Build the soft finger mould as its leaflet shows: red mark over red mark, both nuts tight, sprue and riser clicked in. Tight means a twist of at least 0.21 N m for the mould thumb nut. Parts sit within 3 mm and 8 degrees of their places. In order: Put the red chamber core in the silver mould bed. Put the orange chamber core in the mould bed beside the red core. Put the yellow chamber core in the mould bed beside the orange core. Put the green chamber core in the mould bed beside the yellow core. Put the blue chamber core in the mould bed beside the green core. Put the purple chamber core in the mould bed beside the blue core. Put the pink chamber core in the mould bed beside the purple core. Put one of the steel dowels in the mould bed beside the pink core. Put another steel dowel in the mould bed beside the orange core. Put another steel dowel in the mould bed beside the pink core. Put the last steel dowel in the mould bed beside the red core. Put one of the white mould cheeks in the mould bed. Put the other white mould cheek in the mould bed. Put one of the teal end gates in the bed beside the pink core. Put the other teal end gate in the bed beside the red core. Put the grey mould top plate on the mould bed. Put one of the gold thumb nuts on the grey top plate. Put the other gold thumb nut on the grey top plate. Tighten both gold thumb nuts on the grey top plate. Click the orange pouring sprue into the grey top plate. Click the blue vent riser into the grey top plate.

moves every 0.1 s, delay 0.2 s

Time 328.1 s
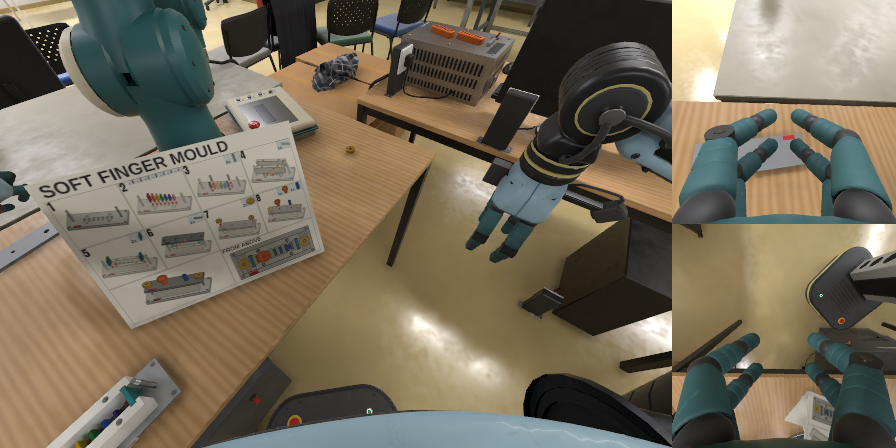C553 R564583309500600500441500419048t519468631i519532631m481532631r481468631e625550269 L319607350450568553564487576013t519515631i519485631m481485631r481515631e380548254

L501510498
L501502499
hold
hold
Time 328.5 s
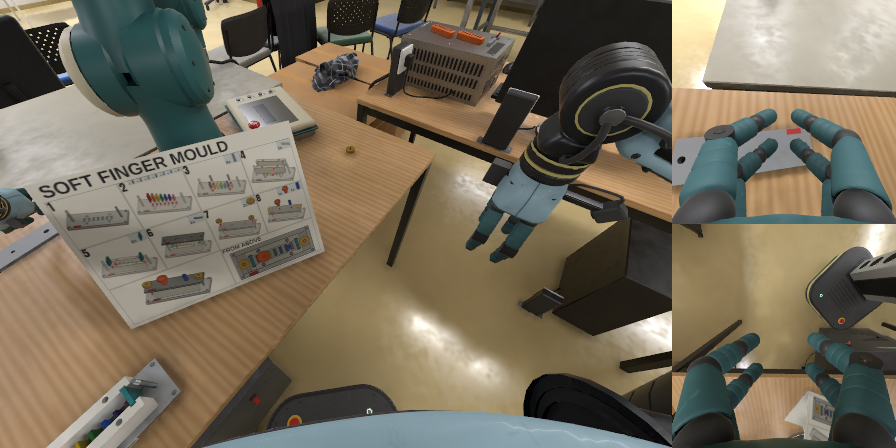C553 R564583309500600500441500419048t519468631i519532631m481532631r481468631e625550269 L319616349450568554564487576013t519515631i519485631m481485631r481515631e381553256

L501507499
L500514500
L500518500
L500516500500500499500
L501513499
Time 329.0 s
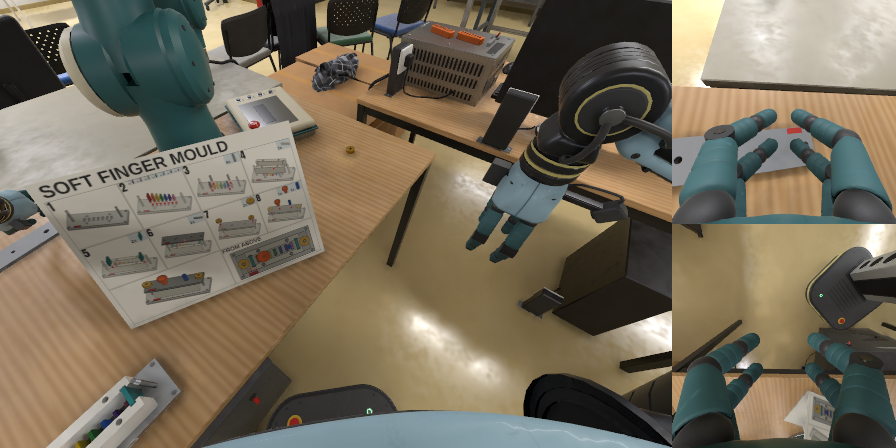C553 R564583309500600500441500419048t519468631i519532631m481532631r481468631e625550269 L319618350450568553564487576013t519515631i519485631m481485631r481515631e381554257

L501509499
L501507499
L501507499
hold
